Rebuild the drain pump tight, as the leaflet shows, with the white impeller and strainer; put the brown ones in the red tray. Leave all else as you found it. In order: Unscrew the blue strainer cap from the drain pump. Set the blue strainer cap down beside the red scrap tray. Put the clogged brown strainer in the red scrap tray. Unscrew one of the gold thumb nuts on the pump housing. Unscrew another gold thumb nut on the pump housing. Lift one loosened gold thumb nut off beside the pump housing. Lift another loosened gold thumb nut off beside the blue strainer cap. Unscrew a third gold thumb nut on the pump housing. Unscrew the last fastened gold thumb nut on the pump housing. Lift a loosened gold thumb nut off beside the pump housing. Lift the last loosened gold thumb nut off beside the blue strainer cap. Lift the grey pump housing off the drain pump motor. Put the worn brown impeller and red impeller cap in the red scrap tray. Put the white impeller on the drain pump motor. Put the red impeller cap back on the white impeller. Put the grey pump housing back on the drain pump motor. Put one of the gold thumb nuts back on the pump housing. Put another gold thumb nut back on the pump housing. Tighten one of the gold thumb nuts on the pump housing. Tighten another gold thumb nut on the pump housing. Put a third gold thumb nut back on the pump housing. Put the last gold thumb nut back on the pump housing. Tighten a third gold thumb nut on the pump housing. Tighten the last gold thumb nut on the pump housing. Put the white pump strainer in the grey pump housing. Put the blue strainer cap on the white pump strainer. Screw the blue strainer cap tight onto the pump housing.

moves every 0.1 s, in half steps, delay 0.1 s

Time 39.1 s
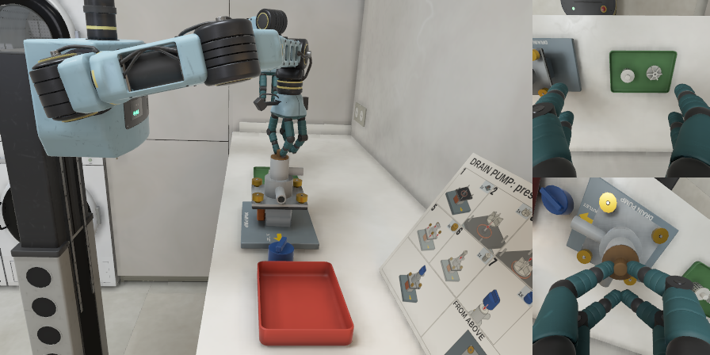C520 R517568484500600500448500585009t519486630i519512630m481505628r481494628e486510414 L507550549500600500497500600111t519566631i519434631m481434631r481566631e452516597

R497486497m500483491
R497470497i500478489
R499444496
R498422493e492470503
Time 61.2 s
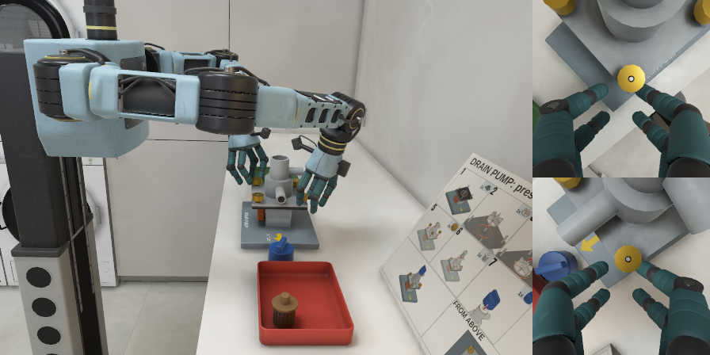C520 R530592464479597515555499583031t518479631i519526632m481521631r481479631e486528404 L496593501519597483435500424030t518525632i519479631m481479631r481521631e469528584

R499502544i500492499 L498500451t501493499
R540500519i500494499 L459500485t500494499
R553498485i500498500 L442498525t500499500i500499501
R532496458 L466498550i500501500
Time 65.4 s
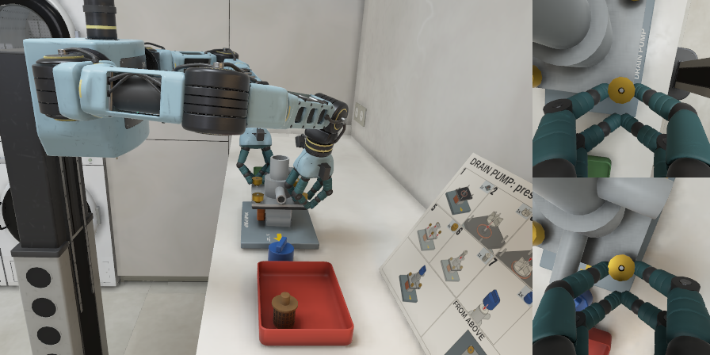C520 R528592464490597524592500539019t518483630i519518631m481505626r481495626e483526395 L499593499504597474401500484019t519518631i519482631m481494626r481505626e469527584

R510496507500428500500t500523488i500464478m500479486r500521486e518504551 L486498495500422500500t500481492i500529485m500514493r500486493e504490496
R512496511500410500500t500522489i500465479m500479487r500521487e521506568 L483498492500404500500i500528486m500513493r500487493e511492488
R512496514500402500500e520506575 L481498488500396500500t500481492e519498480
R507496515500404500500 L484496485497396500500i500527486m500512493r500487493e525502468
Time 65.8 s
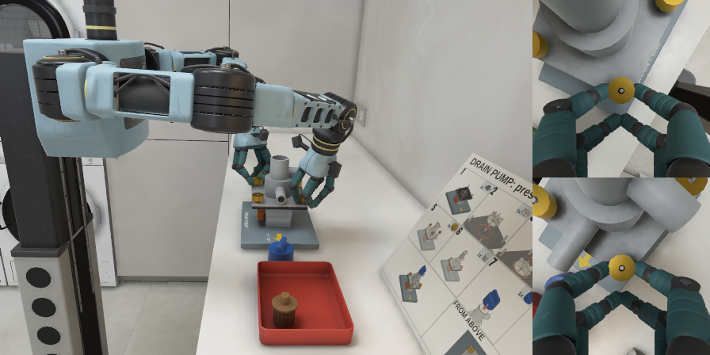C520 R530592465482597518571500570019t518483630i519518631m481505626r481495626e486527402 L497592499514597479416500446019t519518631i519482631m481494626r481505626e470526583

R505494515500418500500 L488496486499410499500t500482493i500527487m500512494r500488494e526504464
R502494513500434500500 L491496489499428499500e523502464
R500492508500452500500i500466480m500480487r500520487 L494494492500448500500i500526487m500511494
R499494504500466500500t500521490 L496494493500462500500t500483493i500525488r500489494
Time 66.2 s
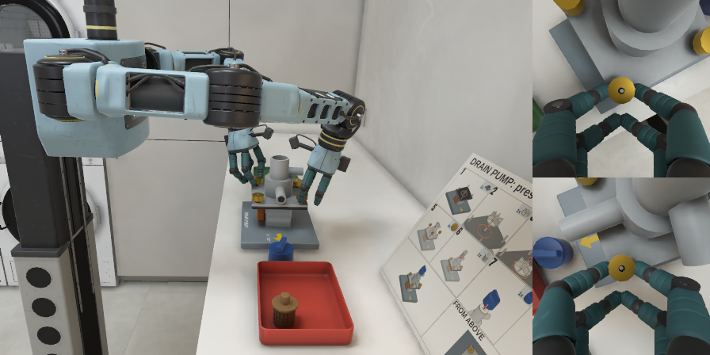C520 R531592468475597507527500596019t518483630i519518631m481505626r481495626e488528414 L495592496524596489457500410019t519518631i519482631m481494626r481505626e474526577

R497496503500480500500 Lm500510494r500490494
L497498497500490500500t500484494i500524489m500509495r500490495
hold
L497498500
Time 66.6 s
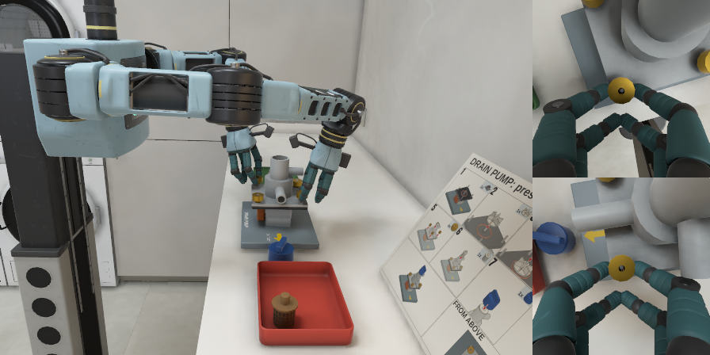C520 R532591468474597503511500599019t518483630i519518631m481505626r481495626e488528417 L495591496525597493473500404019t519518631i519482631m481494626r481505626e476526575

hold
hold
hold
R496498499 Lr500491495
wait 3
R496486499 L497484500
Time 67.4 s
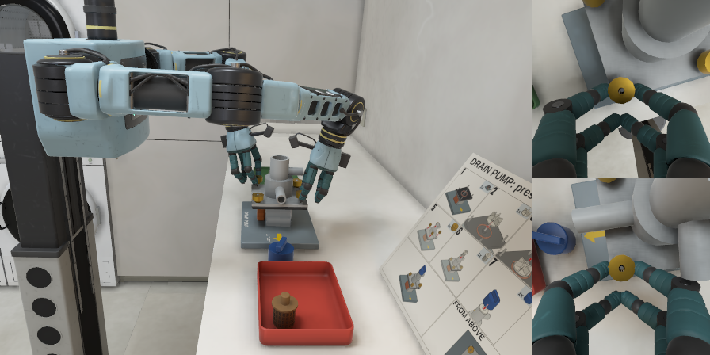C520 R531591468474597503511500599019t518483630i519518631m481505626r481495626e488528416 L495591496525597493473500404019t519518631i519482631m481494626r481505626e476526575

R496474499 L499470501500502500500
R497458494500504500500 L495454511500512500500
R498454490500512500500 L492452526500526500500
R502472474500532500500 L484478548500548500500
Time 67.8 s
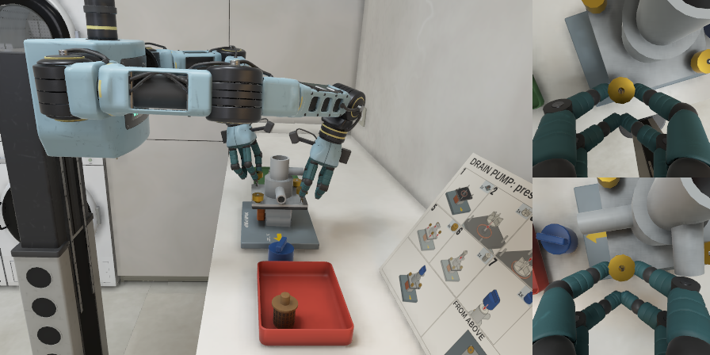C520 R531588468474597503512500599019t518483630i519518631m481505626r481495626e488526416 L495587496525597493471500404019t519518631i519482631m481494626r481505626e475524576

R506502459500552500500 L481514563500566500500
R509546445500570500500 L483556561500564500500e435524573
R510580438500576500500 L488582547500550500500
R507602443500566500500e486540451 L492594526500530500500
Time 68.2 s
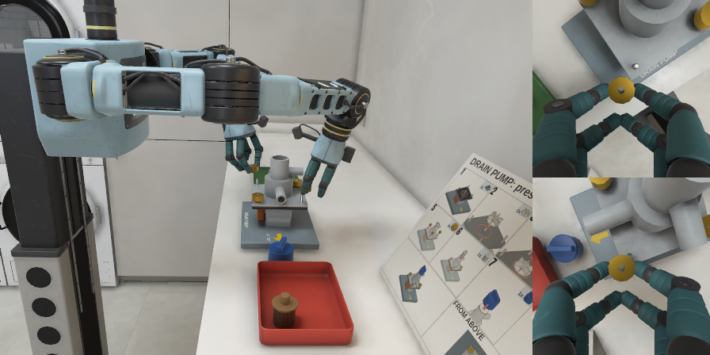C520 R533587462476597510538500593019t518483630i519518631m481505626r481495626e487526408 L492588506521596484441500419019t519518631i519482631m481494626r481505626e465525588

R503604456500550500500i500465479e490540470 L495596511
R501592473500530500500e494536492 L494584503
R498572487500516500500 L496570501
R497544494 L497546500
